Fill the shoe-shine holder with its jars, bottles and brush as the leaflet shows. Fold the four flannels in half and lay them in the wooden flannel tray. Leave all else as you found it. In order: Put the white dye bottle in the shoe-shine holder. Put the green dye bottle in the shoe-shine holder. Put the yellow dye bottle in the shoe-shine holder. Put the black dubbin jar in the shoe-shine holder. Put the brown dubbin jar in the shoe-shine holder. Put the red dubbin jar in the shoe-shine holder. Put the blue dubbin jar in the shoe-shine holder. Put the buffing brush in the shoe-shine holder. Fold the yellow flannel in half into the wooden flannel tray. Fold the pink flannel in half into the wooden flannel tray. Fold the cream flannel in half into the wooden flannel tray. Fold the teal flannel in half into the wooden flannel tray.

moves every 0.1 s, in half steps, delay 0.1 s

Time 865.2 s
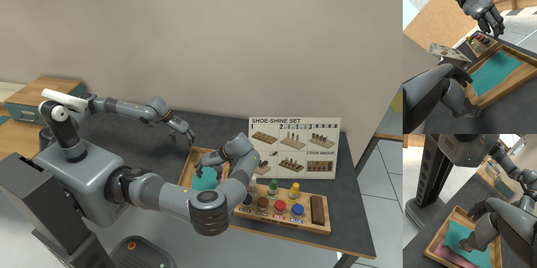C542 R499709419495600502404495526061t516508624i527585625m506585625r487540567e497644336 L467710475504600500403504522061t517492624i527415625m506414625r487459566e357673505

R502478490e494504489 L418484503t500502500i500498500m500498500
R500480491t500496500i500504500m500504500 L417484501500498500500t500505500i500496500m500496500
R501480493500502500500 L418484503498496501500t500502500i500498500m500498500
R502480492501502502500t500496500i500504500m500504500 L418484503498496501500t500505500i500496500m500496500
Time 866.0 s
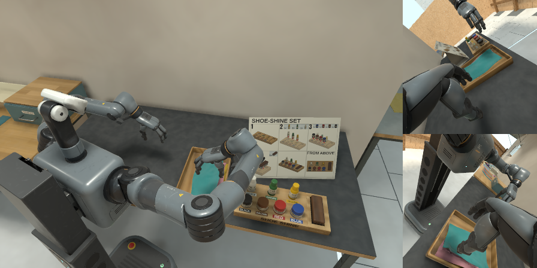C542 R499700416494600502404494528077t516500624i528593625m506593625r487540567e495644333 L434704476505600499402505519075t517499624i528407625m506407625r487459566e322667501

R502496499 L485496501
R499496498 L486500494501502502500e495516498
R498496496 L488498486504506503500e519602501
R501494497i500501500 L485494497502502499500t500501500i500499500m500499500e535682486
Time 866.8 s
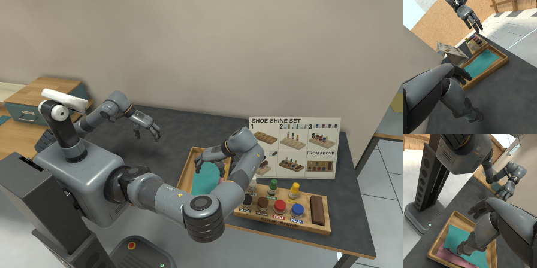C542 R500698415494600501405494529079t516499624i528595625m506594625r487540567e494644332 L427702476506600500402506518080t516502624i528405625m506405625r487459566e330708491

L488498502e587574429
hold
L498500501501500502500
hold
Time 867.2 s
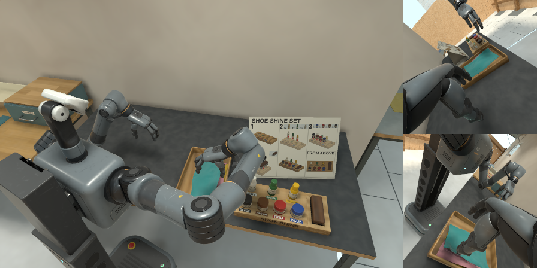C542 R500698415494600502405493529079t516499624i528595625m506594625r487540567e494644332 L425702476505600499402505517080t516502624i528405625m506405625r487459566e347727477

hold
L502500499500500500500
hold
hold
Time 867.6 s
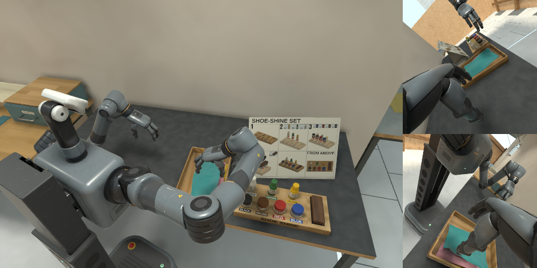C542 R500698415494600502404493529079t516499624i528595625m506594625r487540567e494644332 L425702476505600499402505517080t516502624i528405625m506405625r487459566e347727477

hold
hold
hold
hold
hold
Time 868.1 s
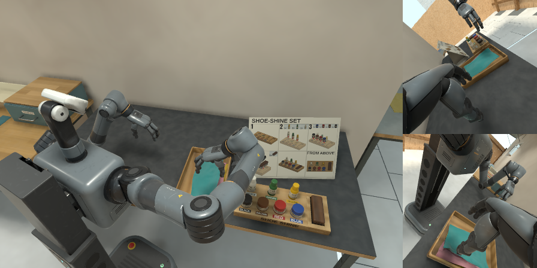C542 R500698415494600501404493529079t516499624i528595625m506594625r487540567e494644332 L425702476505600499402505517080t516502624i528405625m506405625r487459566e347727477

hold
hold
hold
hold
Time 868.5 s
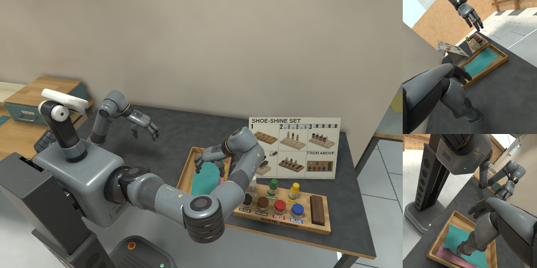C542 R500698415494600501404493529079t516499624i528595625m506594625r487540567e494644332 L425702476505600499402505517080t516502624i528405625m506405625r487459566e347727477

done
